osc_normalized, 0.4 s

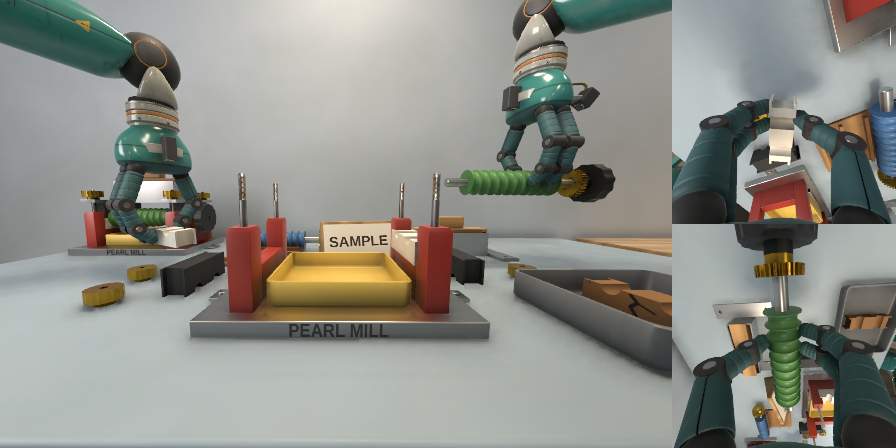R 547 -296 142, 0 1 -100, -100 -1 0, 31, tips 0 -24 144, 12 24 146, -12 24 146. L 521 267 60, 1 0 -100, 88 -47 1, 20, tips 0 17 145, 12 -20 147, -12 -20 146. Base. Head 1 6. Camera 187 1 105, 99 1 -10, 1 -100 0

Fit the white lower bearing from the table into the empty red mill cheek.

[0.000, 0.000, 0.000, 0.000, 0.000, 0.000, 0.75, 0.000, 0.000, 0.000, 0.000, 0.000, 0.000, 0.000, 0.000, 0.000, -0.192, -0.462, 0.293, -0.013, 0.000, -0.678, 0.92, 0.000, 0.007, 0.007, 0.000, 0.000, 0.000, 0.000, -0.006, 0.000, 0.000, 0.000, 0.000, 0.000, 0.000]
